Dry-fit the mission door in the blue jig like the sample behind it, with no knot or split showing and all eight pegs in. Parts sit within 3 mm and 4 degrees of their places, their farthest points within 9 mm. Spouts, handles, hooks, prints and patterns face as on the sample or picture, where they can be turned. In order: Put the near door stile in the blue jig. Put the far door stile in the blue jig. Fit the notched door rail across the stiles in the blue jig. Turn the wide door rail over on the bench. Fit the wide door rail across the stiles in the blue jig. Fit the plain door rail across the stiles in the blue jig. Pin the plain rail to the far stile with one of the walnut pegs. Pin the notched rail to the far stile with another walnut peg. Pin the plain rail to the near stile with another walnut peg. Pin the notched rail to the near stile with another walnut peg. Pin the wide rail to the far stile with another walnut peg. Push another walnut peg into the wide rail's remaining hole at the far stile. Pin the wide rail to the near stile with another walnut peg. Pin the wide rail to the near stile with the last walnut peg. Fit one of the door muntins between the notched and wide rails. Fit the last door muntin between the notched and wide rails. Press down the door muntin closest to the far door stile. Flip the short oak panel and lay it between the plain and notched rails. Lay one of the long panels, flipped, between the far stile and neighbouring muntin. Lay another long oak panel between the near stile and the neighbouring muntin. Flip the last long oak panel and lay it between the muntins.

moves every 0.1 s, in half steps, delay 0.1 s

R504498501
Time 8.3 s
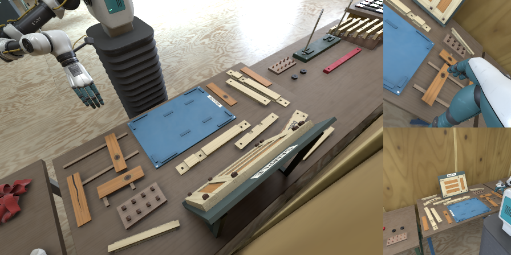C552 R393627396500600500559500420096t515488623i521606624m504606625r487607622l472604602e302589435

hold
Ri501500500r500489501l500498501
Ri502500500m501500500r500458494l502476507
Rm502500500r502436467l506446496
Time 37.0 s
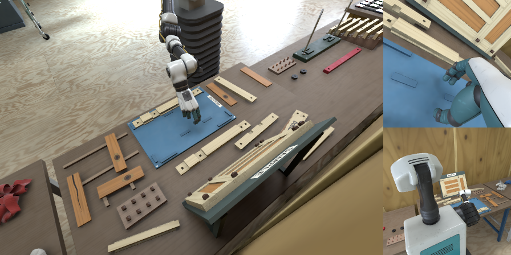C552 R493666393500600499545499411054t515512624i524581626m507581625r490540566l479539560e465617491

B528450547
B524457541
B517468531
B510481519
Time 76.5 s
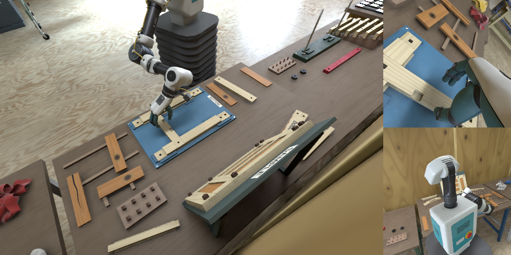C552 R457666391496600502419498441050t515515625i524579625m507579626r490540566l479539560e430627469

B477518500
B467526500
B462531499
B462531499
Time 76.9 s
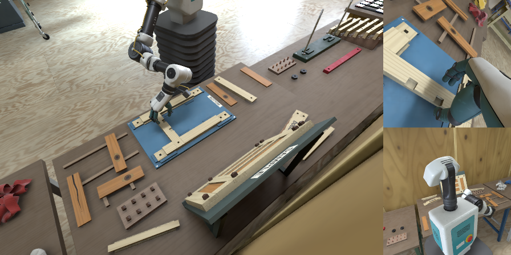C552 R456667400496600503419498441050t515515625i524579625m507579626r490540566l479539560e427627479

B467527500
B478518500
B490508500
hold
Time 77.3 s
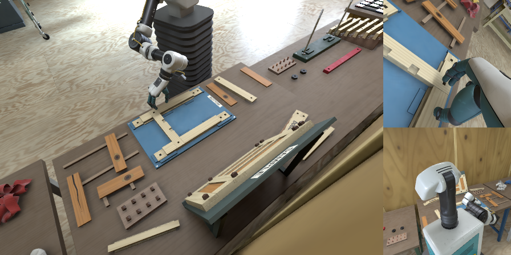C552 R451666420496600501419498441050t515515625i524579625m507579626r490540566l479539560e425627497

hold
hold
hold
hold
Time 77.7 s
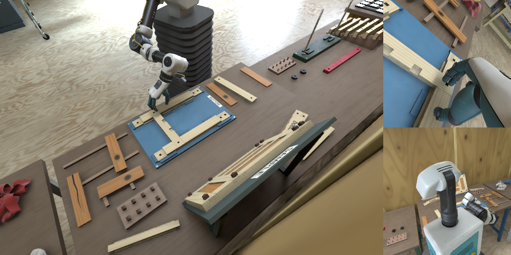C552 R452667417496600503419498441050t515515625i524579625m507579626r490540566l479539560e424627496

hold
hold
hold
hold
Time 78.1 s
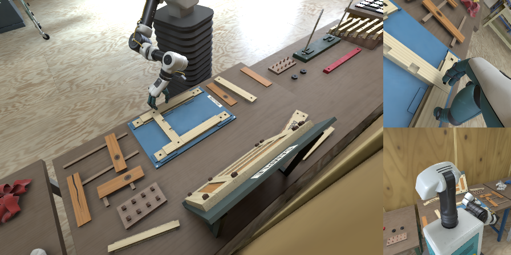C552 R451666419496600502419498441050t515515625i524579625m507579626r490540566l479539560e424627497

hold
R504496491498500498500
R505496479497500495500
R507502469497500495500
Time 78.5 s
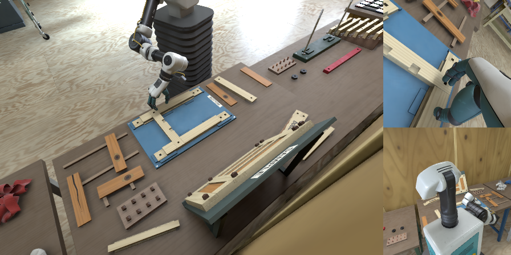C552 R452666418497600502419498441050t515515625i524579625m507579626r490540566l479539560e424627496

R507512469497500495500
R506518481
R504520493
R500512502
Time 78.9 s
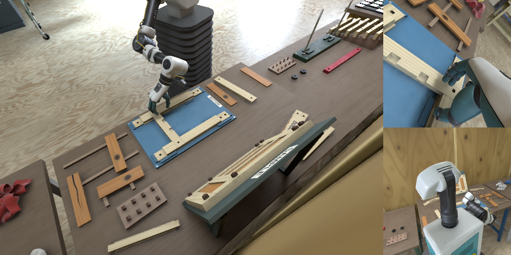C552 R453669412500600500419500441050t515515625i524579625m507579626r490540566l479539560e430629495

hold
hold
R502498502
hold
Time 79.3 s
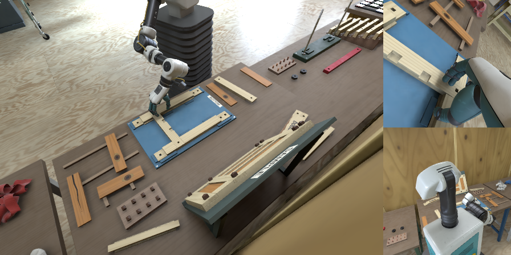C552 R453671412500600500419500441050t515515625i524579625m507579626r490540566l479539560e430629496

hold
R502506502
R499514504
R499520506500500498500
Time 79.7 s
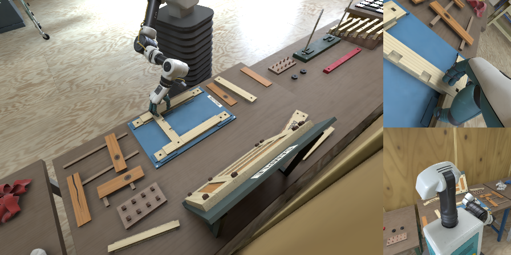C552 R453671412500600500419500441050t515515625i524579625m507579626r490540566l479539560e430630496

R499520506
R500526508
R500532508
R500538510m499500501
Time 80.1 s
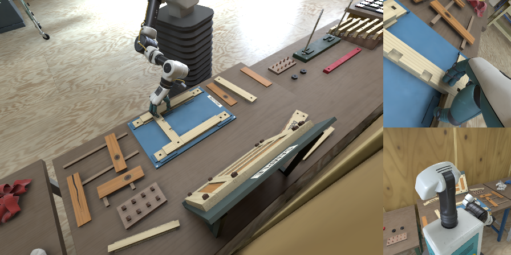C552 R453673412499600498420498441049t515515625i524578625m507579625r490540566l479539560e431631497

R500544510
R499544512
Ri500501501
Rm499501502
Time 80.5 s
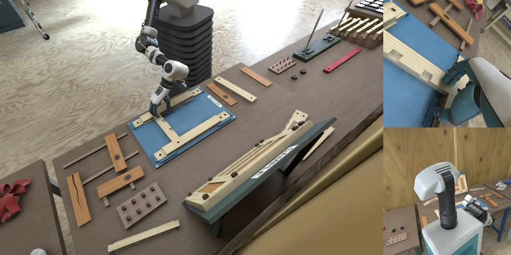C552 R452674412498600495420496440048t515515625i524578625m506578624r490540566l479539560e431631498

Rm499502502
Rm499502503
R500536510510502494500i500502502
R500526510m499503503
R500508508507500495500i500503501
R501488504505500497500
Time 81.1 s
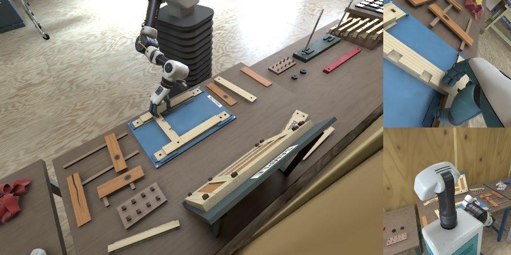C552 R453673412498600495420495441048t515515625i523578626m506578625r490540566l479539560e431631498

R500472502500500500500
R502462500i500500499
R503468503498500500500i500499499m501499499
Ri500498500
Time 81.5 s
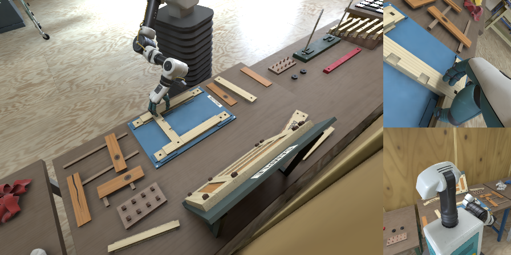C552 R452669411498600495420495440051t515515625i524580626m505580627r490540566l479539560e428629496

Ri500499500
Rm500499499
hold
hold
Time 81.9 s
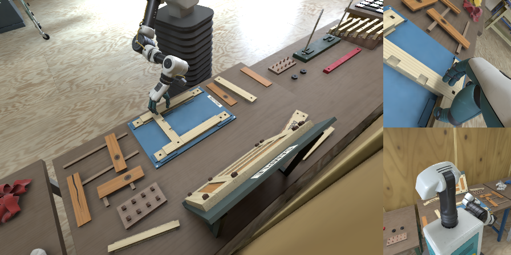C552 R453668412498600495420496440049t515515625i523578625m506579626r490540566l479539560e428629496

Rt500497500i499504501m500496498
Rt500489501i497513502m499480488
Rt500480500i495522500m499467468
Rt500477499i494521498m500472458
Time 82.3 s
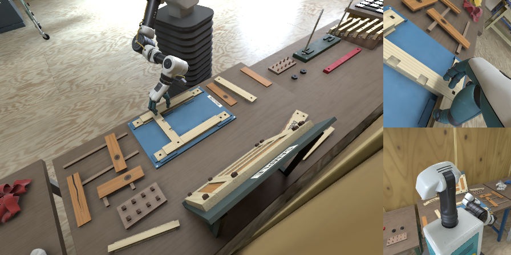C552 R453668412498600495420496440053t515508625i522587627m506566618r490540566l479539560e428629496

R500496502t500483497i494514496m501485466
Rt500491498m501496480
Rm500499491
hold
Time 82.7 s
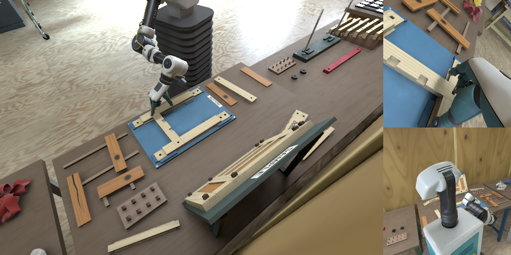C552 R452668412498600495420496440070t515488623i515602625m506543577r490540566l479539560e428629496

R502496502t500502501i500502500
R502488502
R502480502
R500482500
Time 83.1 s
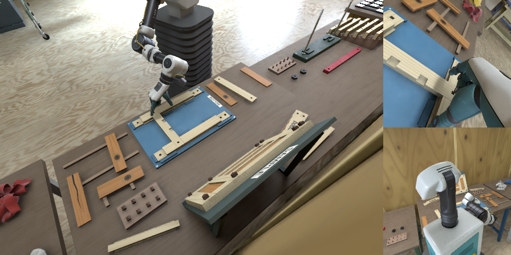C552 R453666412498600495420496440069t515490624i515603624m506543574r490540566l479539560e427628496

hold
hold
hold
B500499503
B500496510
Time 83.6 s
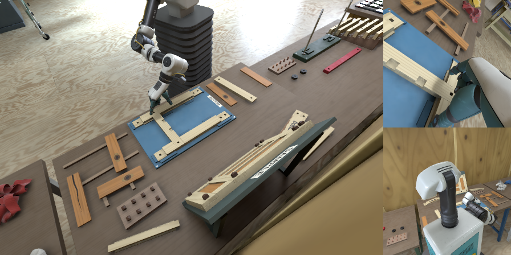C552 R453666411498600495420496440068t515490624i515603624m506543574r490540566l479539560e427628495

B500492521
B499487533
B499482544
B500479554
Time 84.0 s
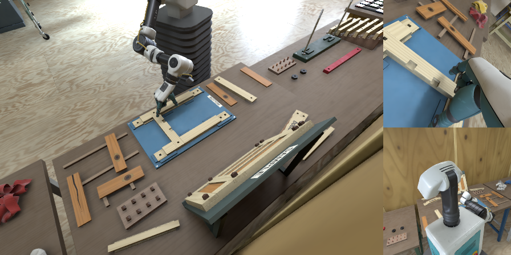C552 R462666407499600495424496435068t515490624i515603624m506543574r490540566l479539560e430628490

B501475563
B501473570
B500470575
B500469580
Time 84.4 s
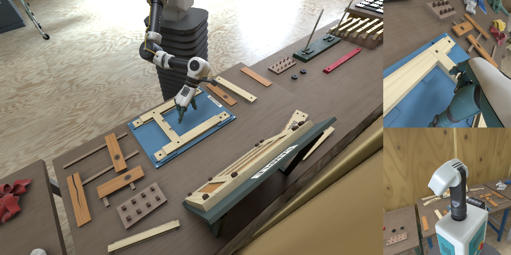C552 R494666397500600495440496420068t515490624i515603624m506543574r490540566l479539560e446628471

R501496504 B501468583
B501469582
B501468581
B501469579
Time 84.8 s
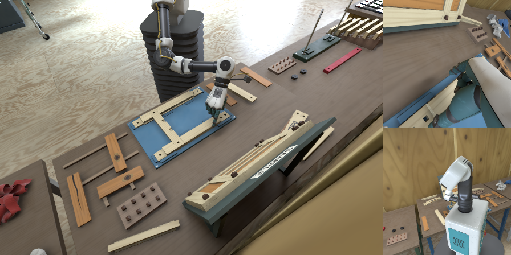C552 R526666394501600495458496410068t515490624i515603624m506543574r490540566l479539560e461628458

B501471574
B500474567
B500477559
B500481550
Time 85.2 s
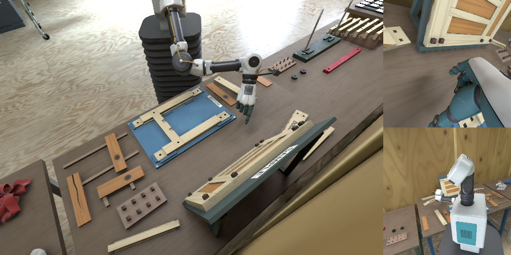C552 R559666398502600495477496403068t515490624i515603624m506543574r490540566l479539560e482628447

B500485539
B500489529
B500493518
hold
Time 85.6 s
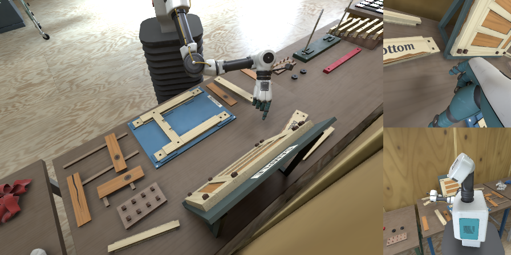C552 R575666403502600495488496401068t515490624i515603624m506543574r490540566l479539560e495628443

hold
hold
hold
hold
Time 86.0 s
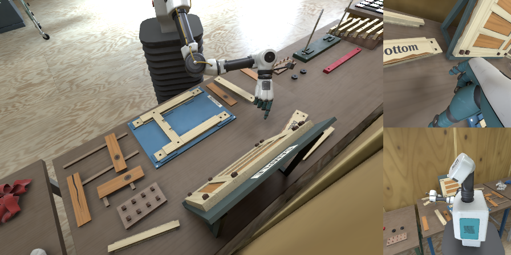C552 R575666403502600495489496401068t515490624i515603624m506543574r490540566l479539560e497628442

hold
hold
hold
R507496504500492500500
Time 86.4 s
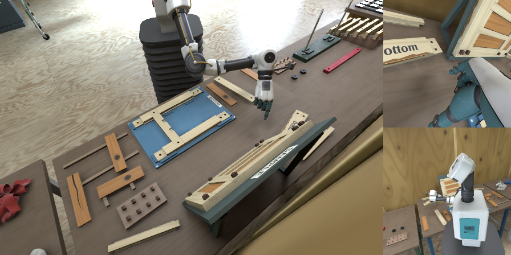C552 R575666403502600495488496401068t515490624i515603624m506543574r490540566l479539560e497628442

R518496502500482500500
R534498503502466500500
R549498502502454500500
R559498503502444502500
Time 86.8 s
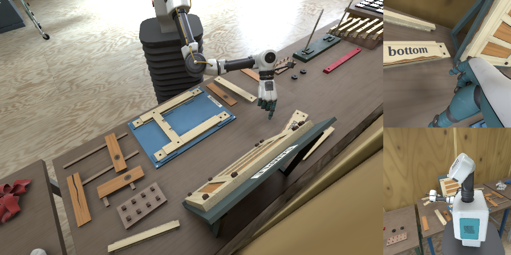C552 R581666403502600497509497400068t515490624i515603624m506543574r490540566l479539560e498628442

R565498504502438502500
R569498505502434502500
R569498505502434500500
R564498506502436500500
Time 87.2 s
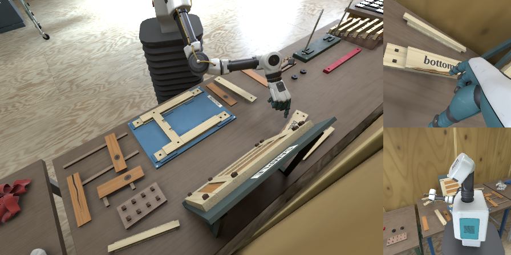C552 R593666404501600499545498411068t515490624i515603624m506543574r490540566l479539560e501627443

R556500504502442500500
R544508505500456500500
R528518504500472500500
R514528503500486500500
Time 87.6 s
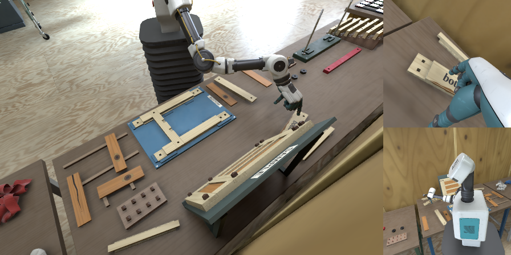C552 R604668404500600500573500432068t515490624i515603624m506543574r490540566l479539560e507626445

R503528503
R497518503
R498504502
hold
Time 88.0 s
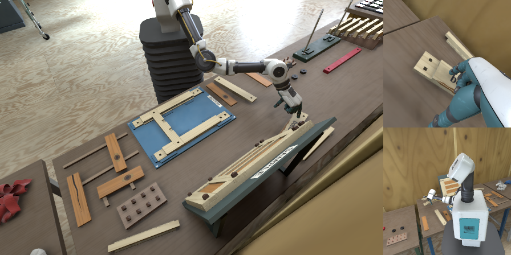C552 R605673405500600500576500435068t515490624i515603624m506543574r490540566l479539560e509627447

R498496502
hold
R498502502
R498514502
R497520503
R497518503
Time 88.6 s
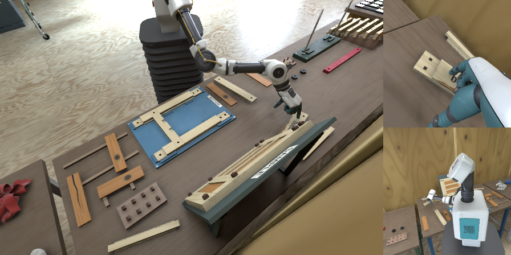C552 R605675404500600500576500435068t515490624i515603624m506543574r490540566l479539560e509628448

R501512506
R507506514
R515506524
R525504534i501498501
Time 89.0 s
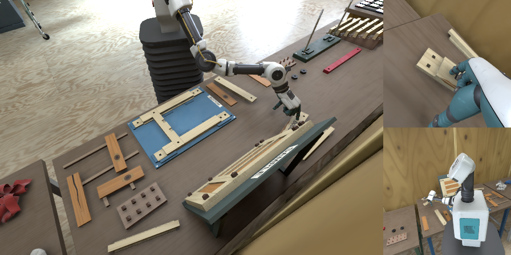C552 R605677405501600500576499435069t515490624i514605624m506543574r490540566l479539560e510629450

R528504539
R532504542i501496502
R524494532
R514480521i502495502
